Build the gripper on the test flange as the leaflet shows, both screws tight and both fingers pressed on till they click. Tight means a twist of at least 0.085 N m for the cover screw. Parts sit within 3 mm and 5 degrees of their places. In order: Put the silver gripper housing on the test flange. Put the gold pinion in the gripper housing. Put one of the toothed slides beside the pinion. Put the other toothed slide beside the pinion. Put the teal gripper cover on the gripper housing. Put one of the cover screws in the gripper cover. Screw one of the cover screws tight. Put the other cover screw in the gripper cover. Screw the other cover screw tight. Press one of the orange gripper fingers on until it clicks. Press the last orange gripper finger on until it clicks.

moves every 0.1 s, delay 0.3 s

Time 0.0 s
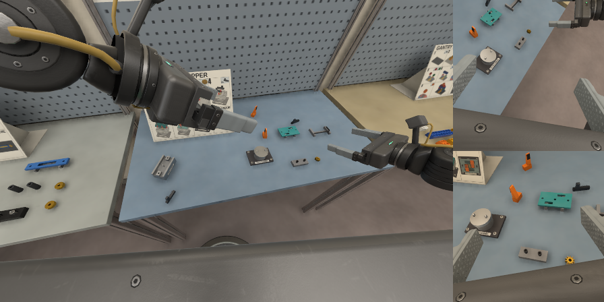C553 R594593332457546578586493551110e651586229 L502542305573559536551488415110e392486290

hold
R500498500 L500498500
R500493500e500493500 L500493500e500493500
R500486500e500486500 L500486500e500486500
R500480500e500480500 L500479500e500479500
R500475499e501476501 L500475499e499477499
R500472499e502474502 L500473500e499476498
R499474500e501475501 L499475500e499477499
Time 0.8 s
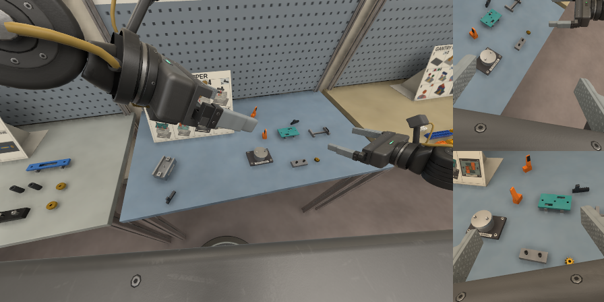C553 R594593332457546578586493551110e651586229 L502541305573559536551488415110e392486289

R499476500e500476501 L499475500e499477499
R500477500e500477500 L500476500e500477500
R500479500e500478499 L500479500e501478500
R500479500e500478500 L500479499e501478501
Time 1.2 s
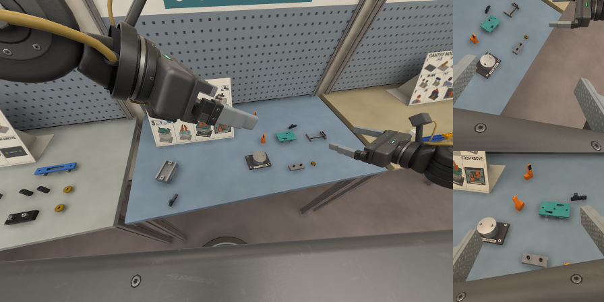C553 R594592332457546578586493551110e651585229 L502540305573559536551488415110e391485289

R500478500e500478500 L500479499e500478501
R500476500e500478500 L500477500e500477500
R500476500e500477500 L500477500e500477500
R500478500e500478500 L500477500e500477500
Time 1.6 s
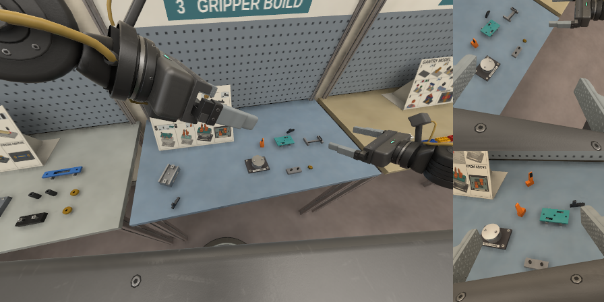C553 R594592332457546578586493551110e651584229 L502540305573559536551488415110e391485289

R500479500e500478500 L500478500e500478500
R500479500e499479500 L500479500e500479500
R500482500e499481498 L500482500e501479502
R499489500e497487497 L499489500e501484504
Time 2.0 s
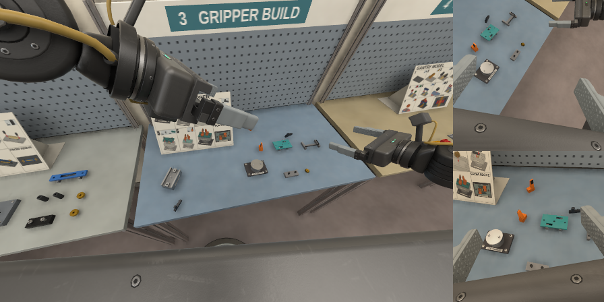C553 R594592332457546578586493551110e651585229 L502540305573559536551488415110e391485289

hold
R500499500
hold
hold
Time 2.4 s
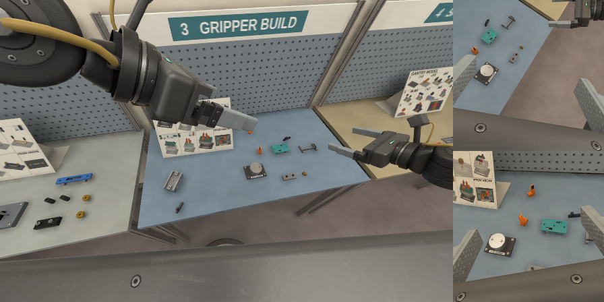C553 R594593332457546578586493551110e651586229 L502541305573559536551488415110e392486289

hold
B503500500
B514500500
B527500500
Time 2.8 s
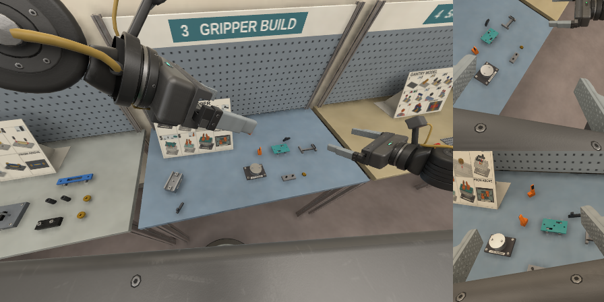C553 R594594332457546578586493551110e651586228 L502542305573559536551488415110e392486290

B535500500
B531500500
B518500500
hold
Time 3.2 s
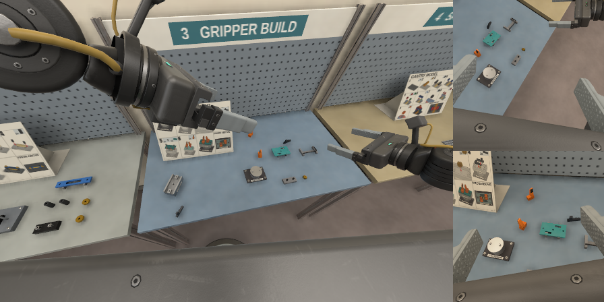C553 R594593333457545578586493551110e651586229 L502542305573558536551489415110e392486290

hold
hold
hold
hold
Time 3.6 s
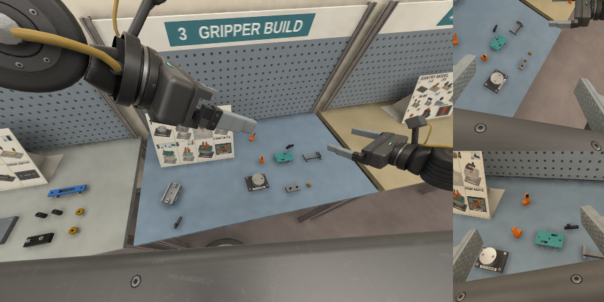C554 R594594331457546577586494551110e651586225 L502543305573559535551488415110e392486287

hold
hold
hold
hold
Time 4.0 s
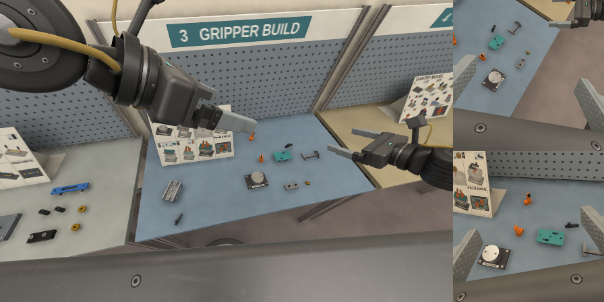C553 R594594332457546578586493551110e651586229 L502542305573559536551489415110e392486290

hold
R495502507
R490506518499499500500
R481509528499498500500
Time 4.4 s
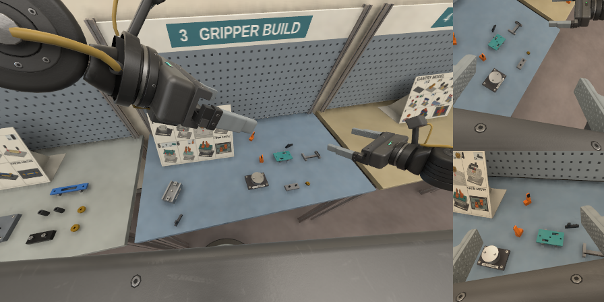C553 R594593333457545578586493551110e651586230 L502542305573559536551489415110e392486291

R476510532500498500500
R475509528500498500500e511467538
R478508522500498500500e509466533
R481508518
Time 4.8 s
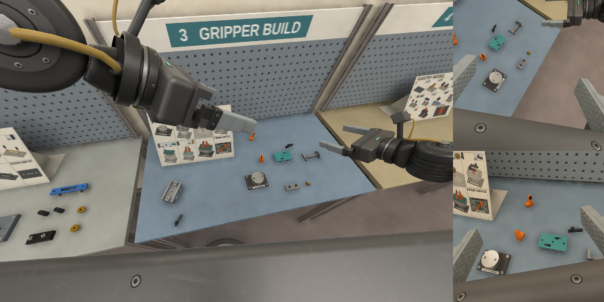C553 R589596339456546577585494553110e653583235 L502542305573559536551488415110e392486289

R482508518500499500500e497498529
R474512518499497500500e486534533
R459518517499495500500
R447523511498493499500
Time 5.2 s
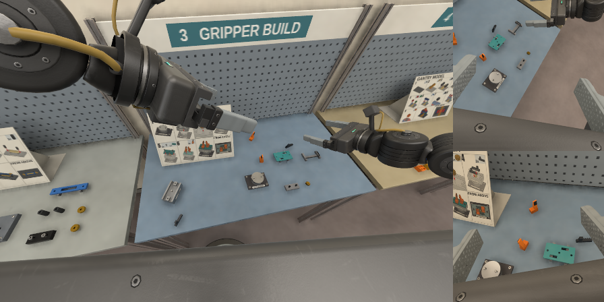C553 R581600349454547576584494554110e656571249 L502542305573559536551489415110e392486290

R442524504498492499500
R443523497498492499500
R443524491498492499500
R445524487498492499500
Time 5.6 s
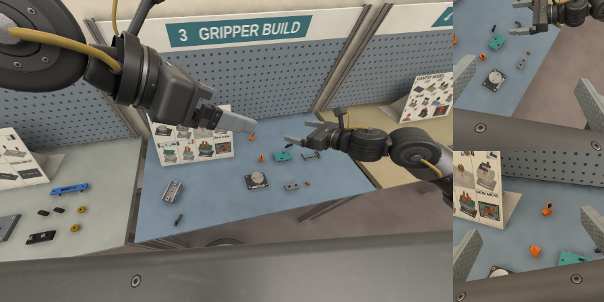C553 R564607354450548571580494560110e647588264 L502542305572559536551489415110e391486289

R446524483497491499500
R447524480497491499500
R448523478498491498500
R448524474498491498500
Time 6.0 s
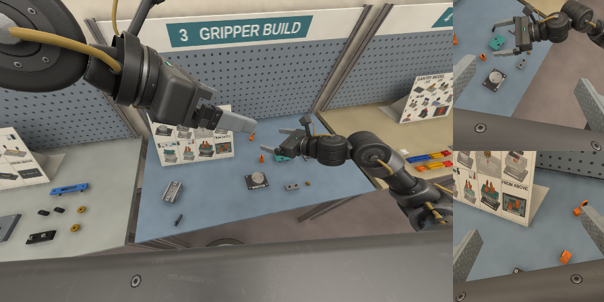C553 R542617351443551564572495569110e634603276 L502542305573559536551488415110e392486290

R449522471498491498500
R452522468498492499500
R453522466498492499500
R453523467497492499500
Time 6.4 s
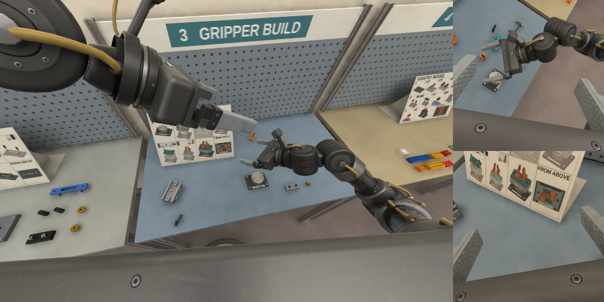C553 R521626342436554555563496577110e620614282 L502542305573559536551488415110e392486289

R452522471498492499500
R449524478498491498500
R447525486498491498500
R446526492498491498500
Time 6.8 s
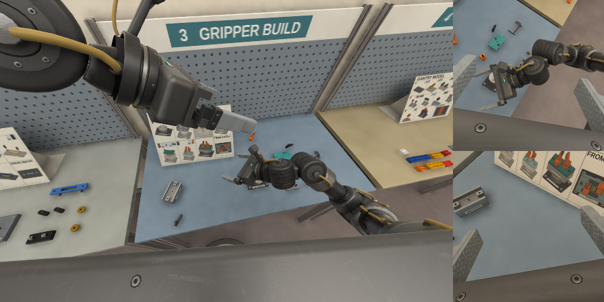C553 R502635330432557546554497584110e606625282 L502542305573559536551488415110e392486290

R445527494498492498500
R446527495498492498500
R446527495498492498500e454509497
R448528495499493499500
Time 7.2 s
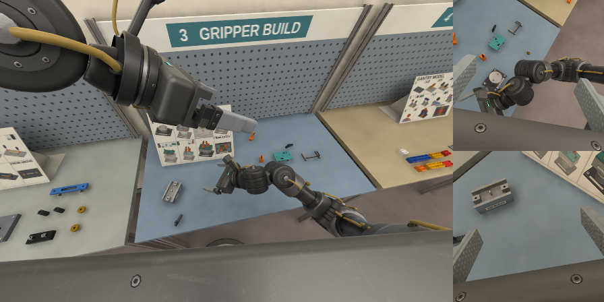C553 R481645324428560536543498590110e588633280 L502542305573559536551488415110e392486290

R447529495499493499500
R448529496499494499500
R449529497499494498500
R454528497499495498500
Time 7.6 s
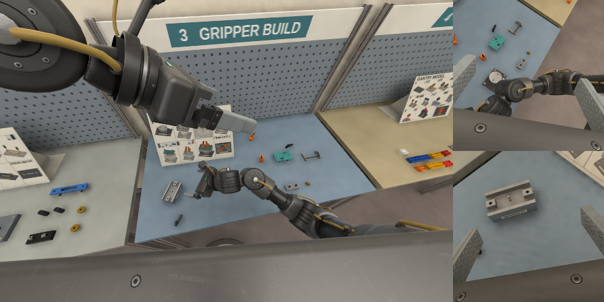C553 R459656322426562527534499594110e569637280 L502542305573559536551488415110e392486290

R462523498500496499500
R472518498e478493507
R483511500500499500500e487493508
R493505501e494495507
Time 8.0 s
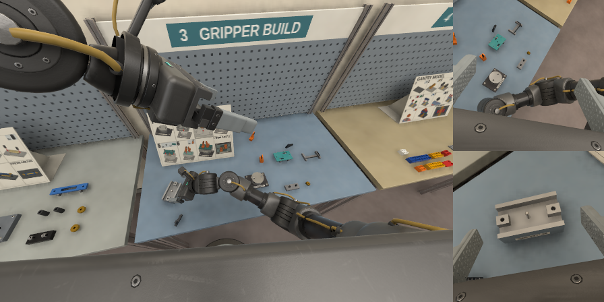C553 R440668321426564520526500597110e553635282 L502542305573559536551488415110e392486290

R498502501
hold
hold
hold
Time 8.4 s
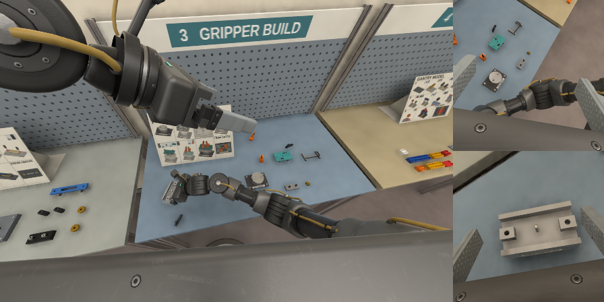C553 R433672321426565519524500597110e546632285 L502542305573559536551488415110e392486290

R497501502
R493503504500501500500e494495507
R489507506e491492511
R488513507500502500500e489492509
R492520505e490494506
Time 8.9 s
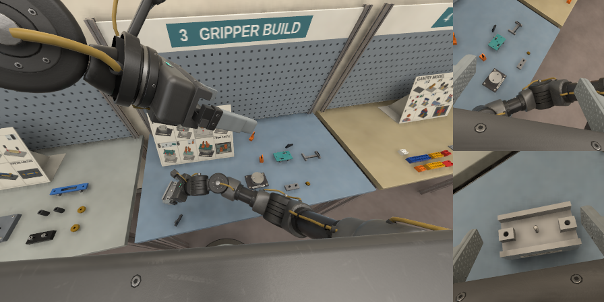C553 R432672321426564519524500597110e545632286 L502542305573559536551488415110e392486290

R497525502e494495505
R501523501
R501517500
R501509499
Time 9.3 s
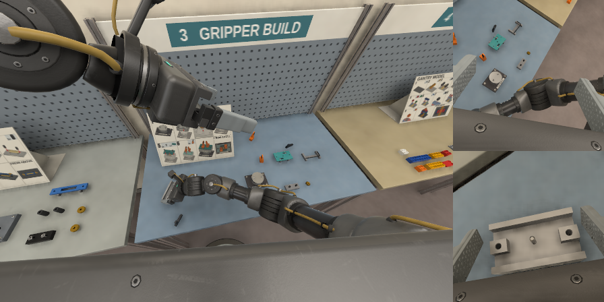C553 R429678323426564520526500597110e541629289 L502542305573559536551488415110e392486289

hold
hold
R500500500
hold
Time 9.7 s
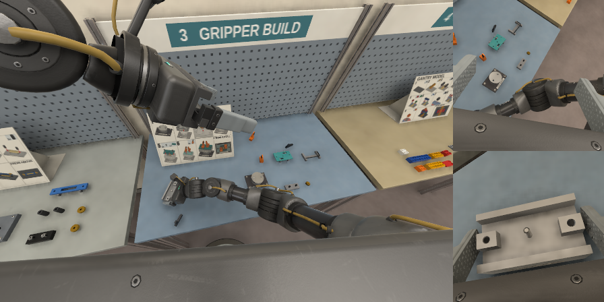C553 R429684323426564520526500597110e540628289 L502542305573559536551488415110e392486290

R500500500500500500460
R500500500500500500460
R500500500500500500460
R500499500500500500460
R500499500500500500490
R500499500500500500490
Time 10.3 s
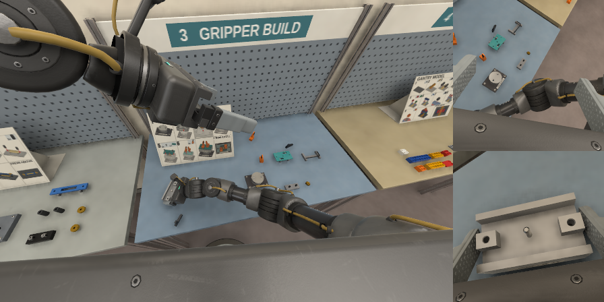C553 R429684323426564520526500596100e540628289 L502542305573559536551488415110e392486290

R500499500500500500490
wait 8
R500492500
R501485500
R509477502500505501500
R520474503500510501500
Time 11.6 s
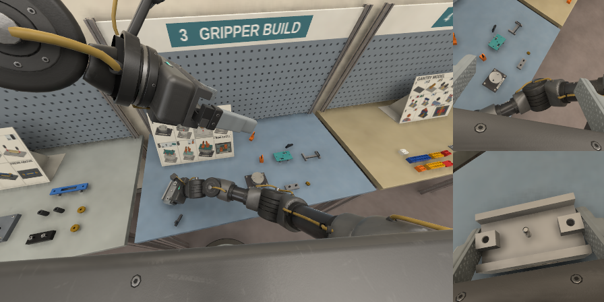C553 R429684323426565520526500596100e540628289 L502542305573559536551488415110e392486290

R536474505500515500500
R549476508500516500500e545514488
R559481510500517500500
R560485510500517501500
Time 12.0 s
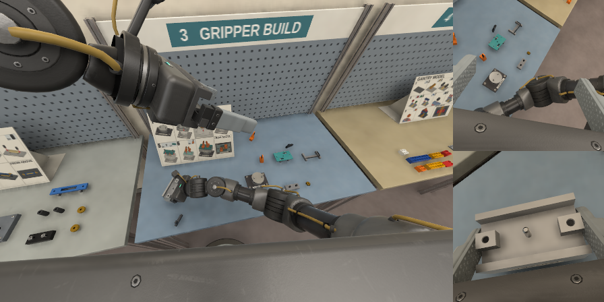C553 R434676324428564526535500594100e546630289 L502542305573559536551488415110e392486289

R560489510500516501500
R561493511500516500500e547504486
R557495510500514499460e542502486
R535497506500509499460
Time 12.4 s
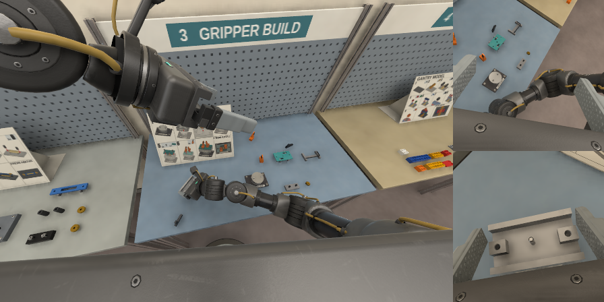C553 R456668328436564542555500584089e563634285 L502542305573559536551488415110e392486290

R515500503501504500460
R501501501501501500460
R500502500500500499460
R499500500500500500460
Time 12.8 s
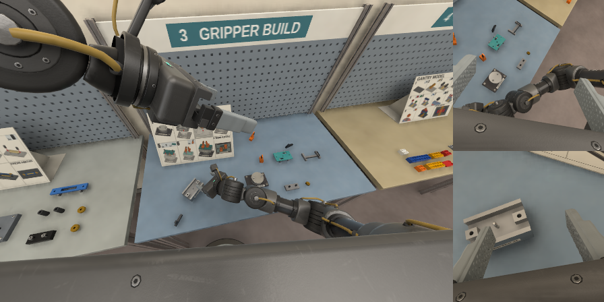C553 R473666331443564551567501574072e579635280 L502542305573559536551488415110e391486290

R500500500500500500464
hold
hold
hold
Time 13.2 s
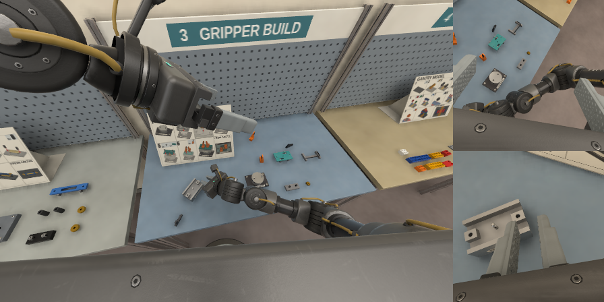C553 R474666331443564552567500574014e580635280 L502542305573559536551488415110e392486290

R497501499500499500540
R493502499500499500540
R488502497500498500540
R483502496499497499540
